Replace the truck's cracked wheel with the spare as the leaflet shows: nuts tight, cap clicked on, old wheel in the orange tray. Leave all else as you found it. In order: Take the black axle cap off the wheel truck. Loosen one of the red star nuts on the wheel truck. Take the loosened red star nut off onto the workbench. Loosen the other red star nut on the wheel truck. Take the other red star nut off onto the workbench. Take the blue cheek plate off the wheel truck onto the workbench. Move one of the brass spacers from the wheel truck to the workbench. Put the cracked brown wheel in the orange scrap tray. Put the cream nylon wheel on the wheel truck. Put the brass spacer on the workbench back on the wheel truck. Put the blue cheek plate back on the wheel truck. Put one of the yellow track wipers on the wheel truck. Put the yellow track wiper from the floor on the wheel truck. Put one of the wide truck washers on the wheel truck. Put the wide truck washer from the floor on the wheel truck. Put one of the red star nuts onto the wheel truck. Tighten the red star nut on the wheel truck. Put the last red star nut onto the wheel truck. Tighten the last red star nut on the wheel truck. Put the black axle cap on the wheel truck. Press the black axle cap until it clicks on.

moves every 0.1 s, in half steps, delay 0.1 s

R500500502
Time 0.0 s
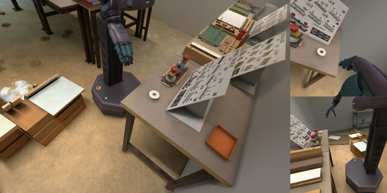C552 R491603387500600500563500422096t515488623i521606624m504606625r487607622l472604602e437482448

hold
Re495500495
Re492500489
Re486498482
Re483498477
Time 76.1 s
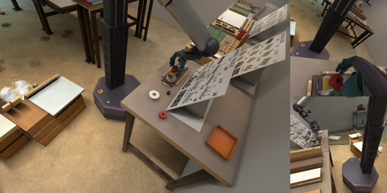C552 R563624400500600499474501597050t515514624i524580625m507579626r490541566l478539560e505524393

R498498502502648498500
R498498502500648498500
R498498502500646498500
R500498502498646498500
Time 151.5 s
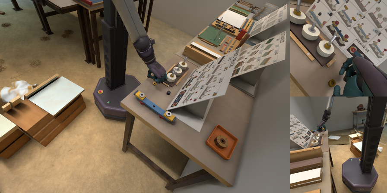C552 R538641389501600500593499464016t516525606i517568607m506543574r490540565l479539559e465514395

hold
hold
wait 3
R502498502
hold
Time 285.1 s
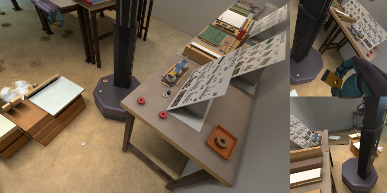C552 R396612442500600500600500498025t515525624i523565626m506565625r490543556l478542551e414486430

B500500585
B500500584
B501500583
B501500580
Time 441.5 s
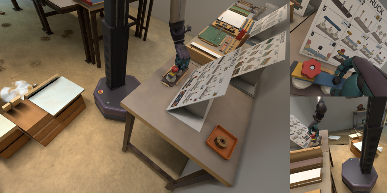C552 R575631417500600500562500422032t515523625i523570626m506570625r490540566l478539559e527505398

Rt500513500i500488500m500496500
Rt500501499i500501499m500499498
Rt500502497i500503498m500497497r500500498l501500498
Rt500502497i499501498r500500497
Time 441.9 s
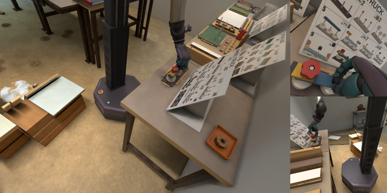C552 R575631417500600500562500422017t515532624i524563626m506566625r490540566l478539559e527505398

Rt500507498i499494499m500493499r500500497l501500497
R498496500r500500497
R498494500r500500497l500500498
R498494500t501508498r500500497l500500498
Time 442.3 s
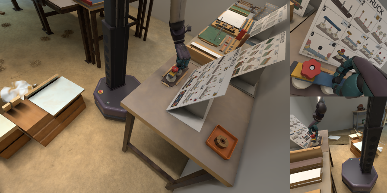C552 R575631417500600500562500422013t515533623i523562625m506561625r490540562l479539556e527505398

R498492500m500497499r500500497l500501498
Rt501510498i500495499m500496499r500501497l501501498
Rt501511497i499494498m500495498l500501498
Rt501513496i499493498r500501498l500501498
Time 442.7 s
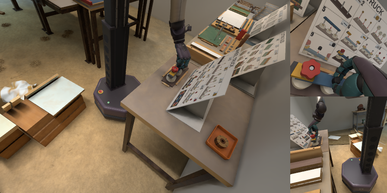C552 R575630417500600500562500422013t515534624i524562625m506561625r490540558l479540553e527505398

hold
Rt502513496i499493498m499494498r499501499l500501499
hold
R498496500t501507498i499496499m500497499
R498498500t499500500i500501500m501501500r501499500l500499500
Rt500498500i500502500m501503500
Rt500496500i500504500m500505500
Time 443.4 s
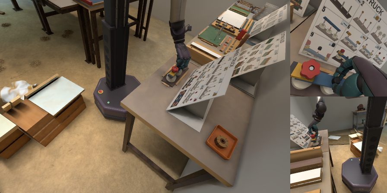C552 R575630417500600500562500422014t515532624i524562626m506562625r490541557l478541551e527505398

R498488500t500490500i500511500m500511500r500500502l500500501
R498468502t500477500i500521500m500521500r500499504l501498503e488474500
R493446503t500469500i500530500m500528500r499500507l501499505
R489430506t501470500i500529500m500532500l500499503
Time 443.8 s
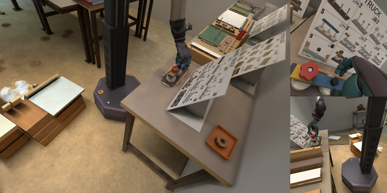C552 R575627417500600500562500422048t515516625i524579626m507579626r491540560l479540554e526503398

R478422515t500478498l500500502
R461418529i500509498r500500502l500500502
R448418539i500504499r500500502
R439420544l500500502e463428517
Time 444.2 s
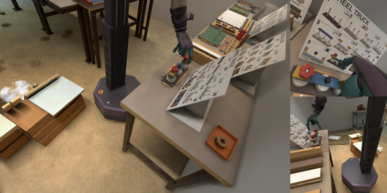C552 R571614420500600500562500422096t515489623i524604625m507606626r490540565l478539557e523491400

R444430538t500499500l500500502e465438517
R455446532e472450514
R469464522l501500501e482466514
Re491482507
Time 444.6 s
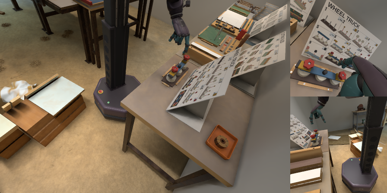C552 R562603426500600500562500421096t515488623i524606624m507606626r490540566l478539559e517480403

hold
hold
hold
hold
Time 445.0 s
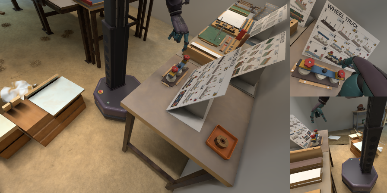C552 R561601427500600500562500421096t515488623i524606624m507606626r490540566l479539560e516477404

hold
hold
hold
R498498502
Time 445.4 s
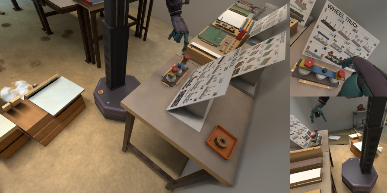C552 R561601427500600500562500422096t515488623i524606624m507606626r490540566l479539560e516477404

hold
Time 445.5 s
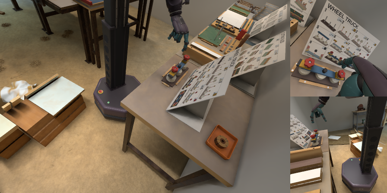C552 R561601427500600500562500422096t515488623i524606624m507606626r490540566l479539560e516477404

hold
R498500502
done
